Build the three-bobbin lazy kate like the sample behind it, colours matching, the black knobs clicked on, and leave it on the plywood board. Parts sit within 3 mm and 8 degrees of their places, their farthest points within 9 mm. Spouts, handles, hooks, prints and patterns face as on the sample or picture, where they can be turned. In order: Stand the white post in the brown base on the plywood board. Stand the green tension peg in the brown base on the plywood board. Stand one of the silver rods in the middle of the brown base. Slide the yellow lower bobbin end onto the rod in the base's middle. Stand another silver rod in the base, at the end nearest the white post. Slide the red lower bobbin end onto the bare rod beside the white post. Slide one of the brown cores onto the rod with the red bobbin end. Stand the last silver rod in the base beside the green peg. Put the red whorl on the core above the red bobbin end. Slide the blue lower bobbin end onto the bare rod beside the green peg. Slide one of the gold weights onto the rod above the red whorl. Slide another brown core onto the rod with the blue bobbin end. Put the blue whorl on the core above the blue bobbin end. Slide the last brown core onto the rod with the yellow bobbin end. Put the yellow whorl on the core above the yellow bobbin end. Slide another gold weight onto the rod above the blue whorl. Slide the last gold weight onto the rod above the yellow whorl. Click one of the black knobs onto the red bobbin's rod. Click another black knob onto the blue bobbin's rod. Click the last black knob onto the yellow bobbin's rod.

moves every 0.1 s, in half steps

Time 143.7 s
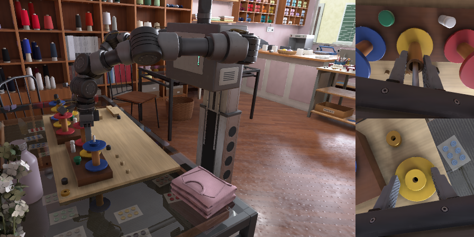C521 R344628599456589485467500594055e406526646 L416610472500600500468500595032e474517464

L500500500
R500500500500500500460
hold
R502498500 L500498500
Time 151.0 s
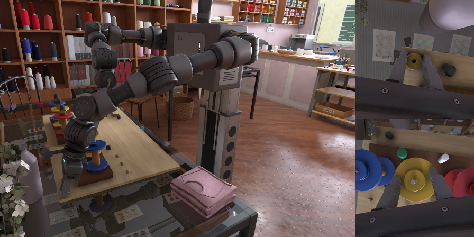C521 R415601471470589464422500563050e409513544 L411631418470594485456500590026e486537444

R510470516500500500497 L502460502
R507458535 L504432511
R503456559 L509412524
R492458584e468458566 L513400538500498500500
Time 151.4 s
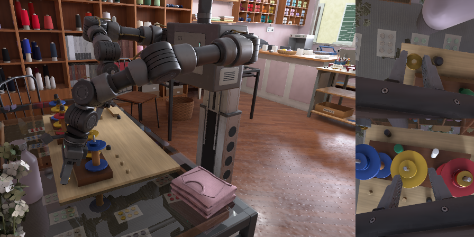C521 R416593479470588464422500563047e406508549 L412617421469594485456500590026e488526438

R481464602502500498500 L517400551
R469474611 L520402558500498498500
R465480612505498497500 L522402558500498498500
R462490610 L526410558
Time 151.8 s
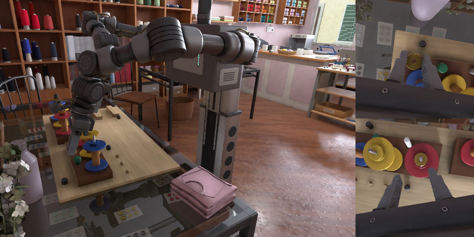C521 R410588501472589465422500562047e399502568 L416598432470594484454500589026e492510433

R456494609e472492617 L528422559500498500500
R452500608502498498500 L527446549
R448504607505498497500 L523468536502498498500
R444508603 L513488520
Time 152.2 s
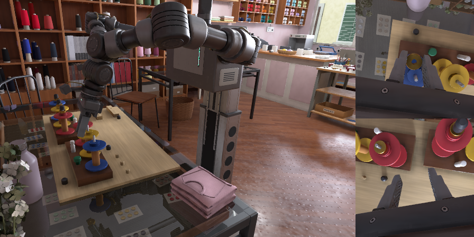C521 R400588522474590466421500561047e394502593 L421588441470594484453500588026e495500432

R441514600
R439518600502498498500 L500502502500500500500
R439518598504498499500e517522620 L500500500
R435520596504498499500e523518606
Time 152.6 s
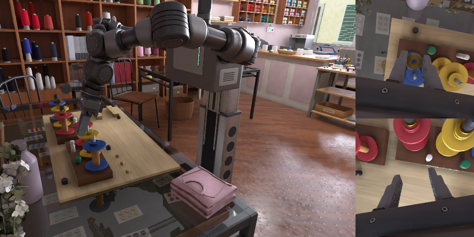C521 R388591542475591468420499561047e395508619 L421588441470594484453500588026e495500432

R434522593502498498500
R430526591502500498500
R428530590502500498500
R425532586502498498500
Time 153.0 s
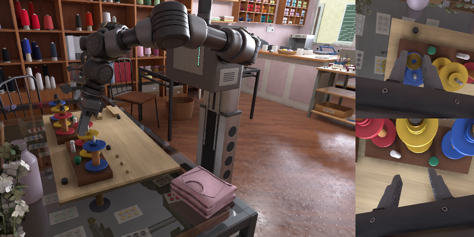C521 R374597560477592469420500560047e401513637 L421588441470594484453500588026e495500432

R423532582502498498500
R420534577502498498500e516510531
R416536573504500499500
R412536564
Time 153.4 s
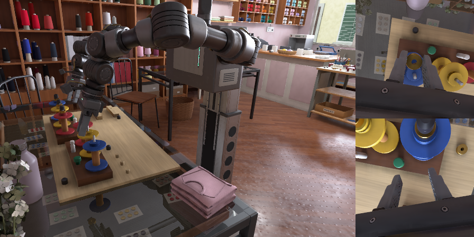C521 R358604576478593471419500559047e404516644 L421588441470594484453500588026e495500432

R409542557502498498500
R402546546502498498500
R400550534
R402554520502500500500
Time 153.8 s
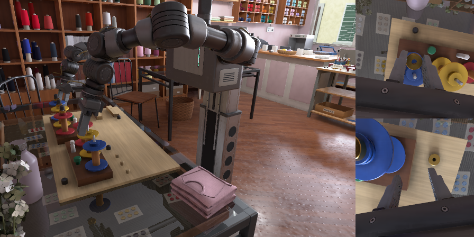C521 R338613584480594471419500558047e400520636 L421588441470594484453500588026e495500432

R412554509
R436548499502500500500
R460538494
R482522495
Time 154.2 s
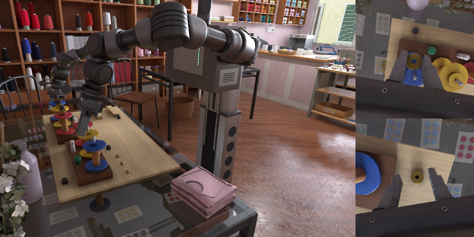C521 R326622585481594472418500558047e395528621 L421588441470594484453500588026e495500432

hold
hold
hold
hold
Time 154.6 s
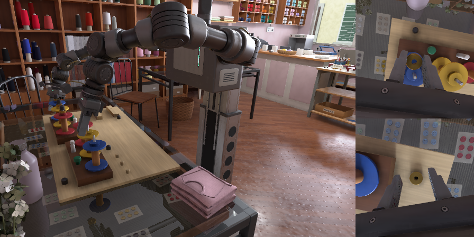C521 R326623585480594472419500558047e395529620 L421588441470594484453500588026e495500432

L509502507
L518504517
L526506526
L530506531
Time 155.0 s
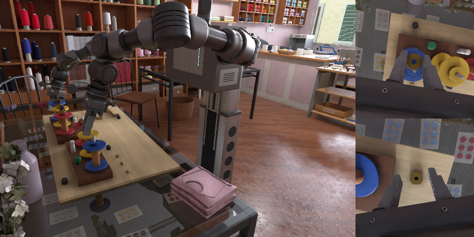C521 R326623585480594472419500558047e395529620 L425589445470594484453500588026e496500431

L526512528
L519516519500498500500
L511520510
L504520503
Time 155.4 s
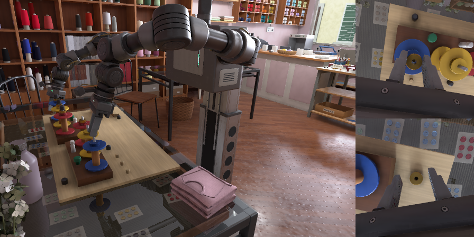C521 R326623585480594472419500558047e395529620 L428592448470594484452500588026e496501430

L500522500
L500524498
L502524500
L502522500
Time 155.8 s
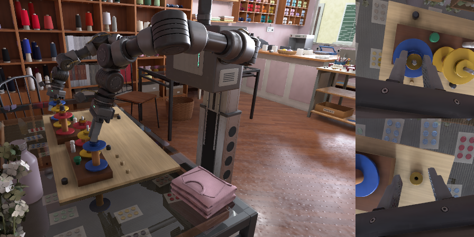C521 R326623585480594472419500558047e395529620 L428597448470594484452500588026e495505430

L500514500
hold
hold
R502518502
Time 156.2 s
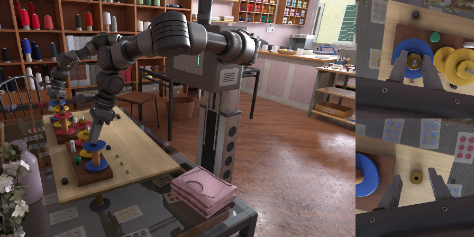C521 R326623585480594472419500558047e395529620 L428598448470594484452500588026e495506430

R506534503
R506544503
R502540502
R502528502
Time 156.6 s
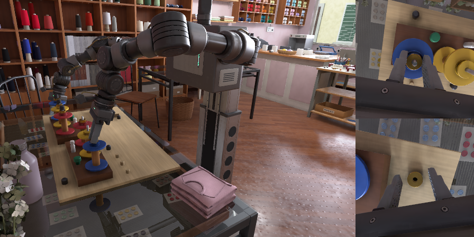C521 R327631585480594472419500558047e395534618 L428598448470594484452500588026e495506430

hold
hold
R500498500500500500460 L500502500500500500515
R500498500500500500460
R500500500500500500460
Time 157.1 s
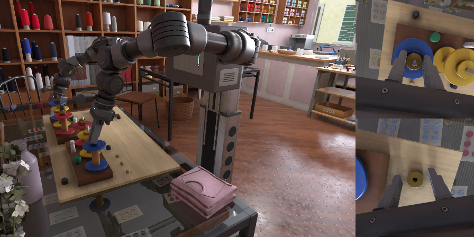C521 R327631585480594472419500558046e395535618 L428598448470594484452500588036e495506430

L500500498
R500500500500500500468
hold
R502496498 L502496500
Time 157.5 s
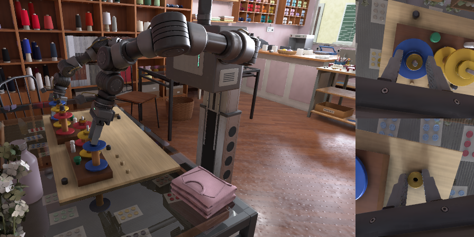C521 R327632585480594472419500558026e395535618 L428598448470594484452500588041e495506430

R504482499 L506482503
R510466498 L511464506500498500500
R533448493 L516450504503492496500
R562440489 L520446501505482493500
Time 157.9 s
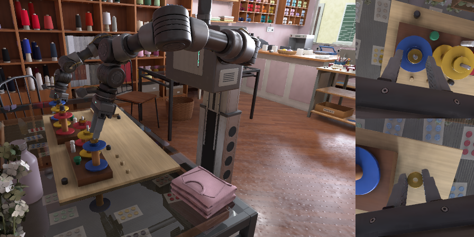C521 R331625584480594473419500558026e396530623 L430591449472595484449500586041e496502430

R586440480 L519442493508474489500
R597444474e524454572 L519440481510468487500
R600450464 L515446464510464487500e507452509
R600452456 L516458448512464486500e507460507
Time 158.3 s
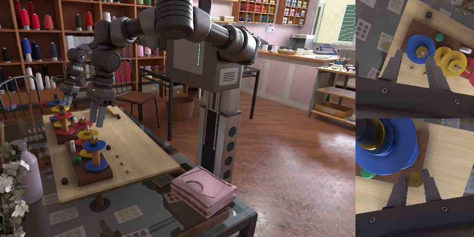C521 R350614579480594472419499558026e401520638 L433580444484597485431500573041e497494431

R599456448 L515476438512464488500e508478501
R594456441500498498500 L514486431514464488500
R585458430 L514486433514464490500
R579460421500496498500 L514478433514464490500e504490501
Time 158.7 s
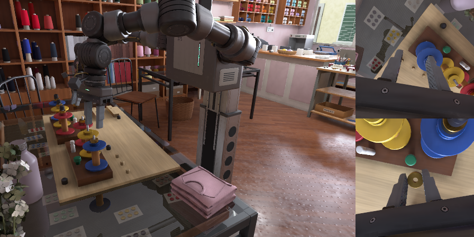C521 R368605567480594472418500558026e402517640 L436576431495600492415500553041e499492430

R574462412 L515470442513466492500e503482505
R566464407500496500500 L514464449513470494500e499484506
R559466404500494500500 L513468464509478495500e501488504
R555468401 L510472471507486497500e501486506
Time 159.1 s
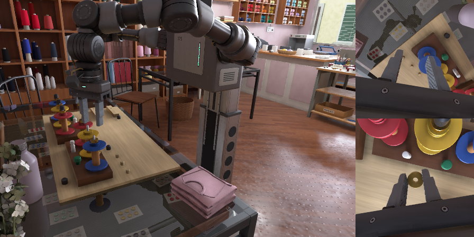C521 R380598548481594471416500555026e397513628 L439570422500600499407500537041e500489431

R554468397500496500500 L505482482e501488504
R551470398500496500500 L501492492500498500500
R552472396500494500500
R552474396e494474388
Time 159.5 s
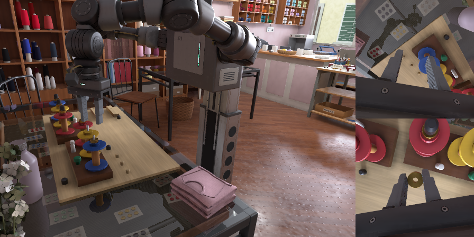C521 R391592527482594471415500552026e393508607 L439568420500600500406500535041e500487432

R554476397500496500500e503470383
R555476399500496500500
R559480400500494500500
R561480400
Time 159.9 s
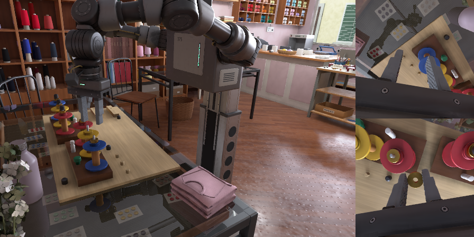C521 R402588507483594471413499549026e395503584 L439568420500600500406500535041e500487432

R561486402
R559490402500498500500
R553498399
R543506403e541502403
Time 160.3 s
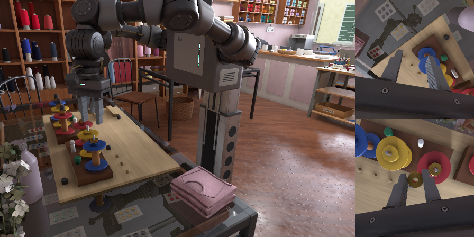C521 R413587487483594471413499549026e401502562 L439568420500600500406500535041e500487432

R526510423498500500500
R512510447
R504508474
hold
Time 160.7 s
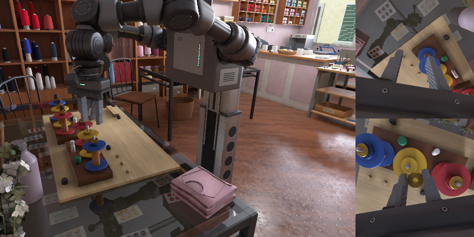C521 R416589477483594470413500549026e406504551 L439568420500600500406500535041e500487432

hold
hold
hold
R498500486
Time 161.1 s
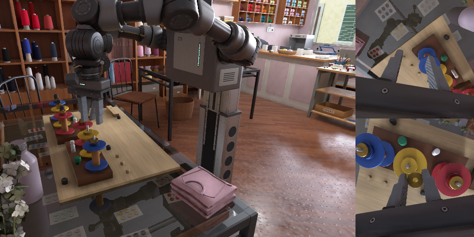C521 R416589477483594470413500549026e406504551 L439568420500600500406500535041e500487432

R498504471
R499510465
R498516469
R499518482
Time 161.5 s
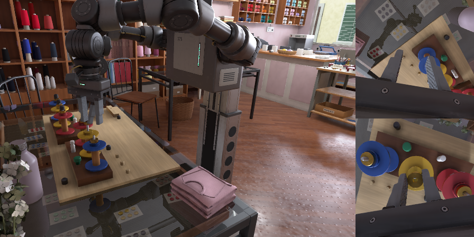C521 R415591471483594471413500549026e409506546 L439568420500600500406500535041e500487432

R499518494500502500500
R502522500
R502524500
R500524500
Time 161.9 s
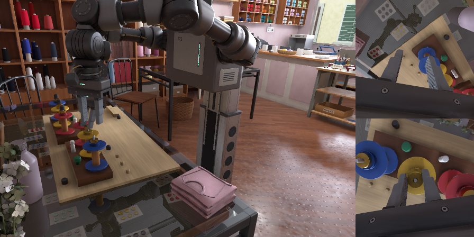C521 R415596471483594471413500549026e409509545 L439568420500600500406500535041e500487432

R500522500
R500514502
R500506502
hold
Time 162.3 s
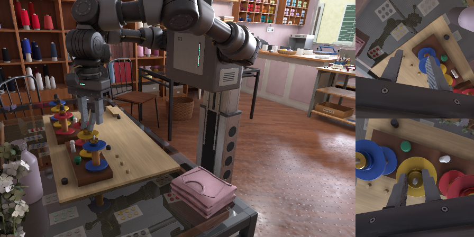C521 R415598470483594470413500549026e409511545 L439568420500600500406500535041e500487432

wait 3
R500500500
hold
R500500500500500500516
hold
hold
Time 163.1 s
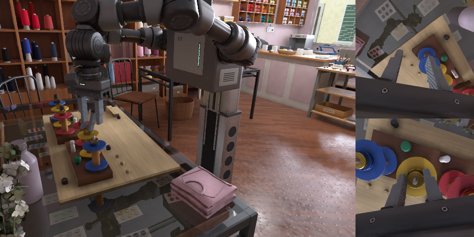C521 R415598470483594470413500549037e409511545 L439568420500600500406500535041e500487432

hold
R500498502
R503482507
R506462513
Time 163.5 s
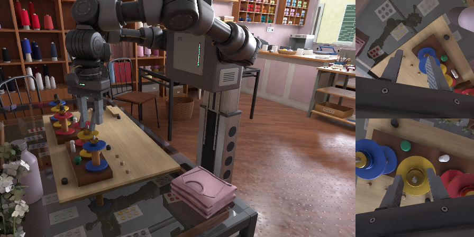C521 R415596471483594470413500549042e409510545 L439568420500600500406500535041e500487432

R512438530502508500500
R515426547504516499500
R511426564505528497500
R507440576505534497500e497430534
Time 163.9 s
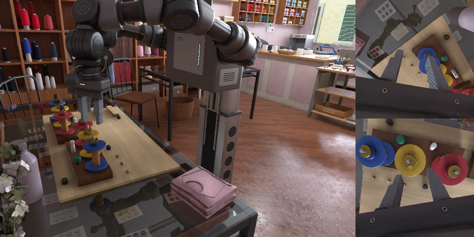C521 R418582481481595475420500560042e407501550 L439568420500600500406500535041e500487432

R503458585507540495500e503418535
R502470593507540495500e505424537
R502484597507540493500e496450544
R499496601507542493500e493458547
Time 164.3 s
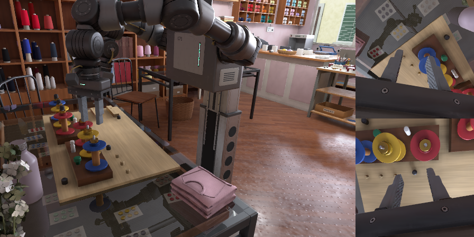C521 R418577499479596484439500579042e407487558 L439568420500600500406500535041e500487432

R495506600505542493500e491472547
R495514598505540493500e484488550
R495522598505540493500
R496526594503540492500
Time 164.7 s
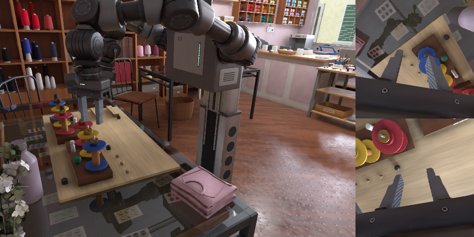C521 R417580519480598492464500593042e404484568 L439568420500600500406500535041e500487432

R496530592503540492500
R497534590503540492500
R497538590503540492500
R499540589501540492500
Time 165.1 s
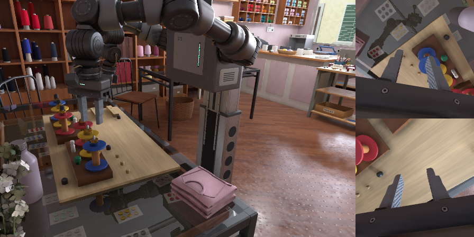C521 R417587537484599499491500600042e399489580 L439568420500600500406500535041e500487432

R500540585501540492500e481530562
R500544585501540494500e483530562
R500546583501538494500e484536566
R502546583499538492500e489542573
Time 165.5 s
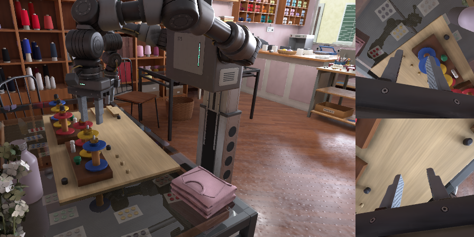C521 R417596554489599502518500598042e395496593 L439568420500600500406500535041e500487432

R502548581499540492500
R502548579497540493500
R502550579497540493500e500560595
R504552581497540493500e507558602
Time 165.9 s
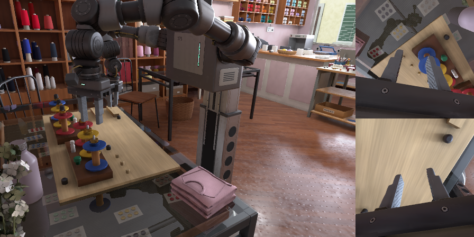C521 R417606570494600503545500589042e394506611 L439568420500600500406500535041e500487432

R504554580497540493500
R503554577497538493500
R503556573497534495500e533560606 Le500502500
R504558571496528497500
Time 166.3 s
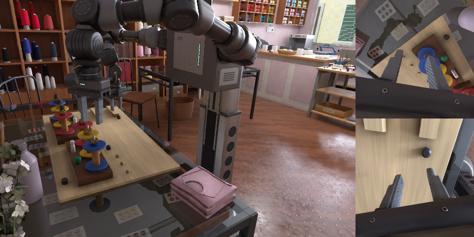C521 R418617585499600501566499575042e398517631 L439568420500600500406500535041e500487432

R503552559498520498500
R500540538
R499522518
hold
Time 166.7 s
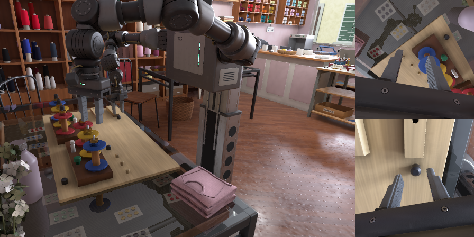C521 R418624592500600501570499571042e403523641 L439568420500600500406500535041e500487432

hold
hold
hold
R500500498 L502500500 B500500499
R501500496 L507500497 B501500497
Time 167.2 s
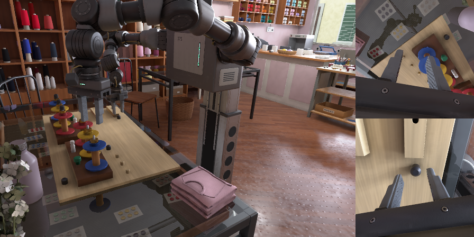C521 R418624592500600501570499571042e403523642 L439568420500600500406500535041e500487432

R501500494 L509500495500498500500 B501500494
R501500494498498500500 L513500496 B502500491
R501500494 L517500496500498500500 B502500488
R501500490500496500500 L521498493500496500500 B503500485
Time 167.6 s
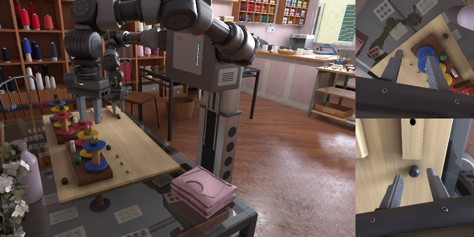C521 R419624594500600500571500570042e404523644 L438568421500600500407500536041e498487430

R502500484500496500500 L528500487500496500500 B503500483
R500498480500494500500 L534500482500494500500 B504500482
R498498476500494500500 L540500480500492500500 B504500480
R498498472500492500500 L544498477500492500500 B505500479
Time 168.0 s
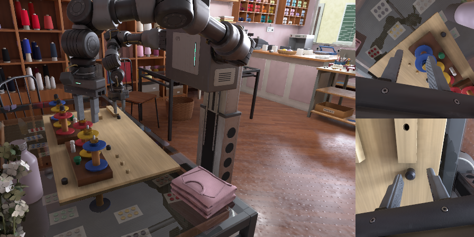C521 R419624596500600500573500568042e405524646 L435568423500600500407500538041e496486426

R498500472500492500500 L548500477500492500500 B505500478
R497500470500490500500 L551500474500492498500 B505500477
R497500468500490500500 L551500474500490498500 B504500477
R496500466500490500500 L552500473500490500500e549492465 B504500478
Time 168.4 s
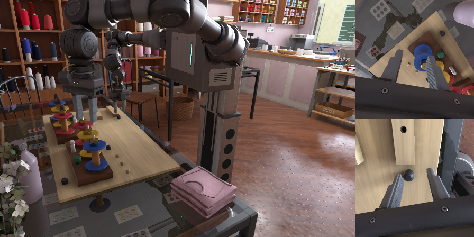C521 R420624597500600500573500568042e406524648 L434568424500600500408500539041e494486420

R496500466500492500500 L554500472500490500500 B504500480
R495500464500492500500 L553500471500492500500 B504500480
R495500466500490500500 L549500472502492500500 B504500482
R494500468500490500500 L545500474502492500500 B504500484
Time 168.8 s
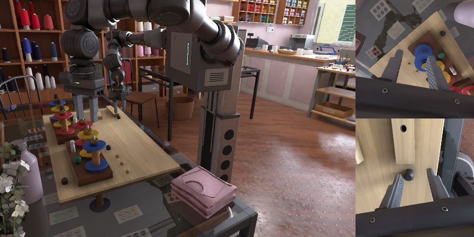C521 R420624596500600500573500568042e407524647 L435568424500600500408500539041e494485414

R494500472500492500500 L540498475500492500500 B503500486
R496498474500494500500 L537500479500492500500 B502500488
R496498478500494500500 L533498483500494500500 B502500492
R496500480 L529500483500496500500 B501500495
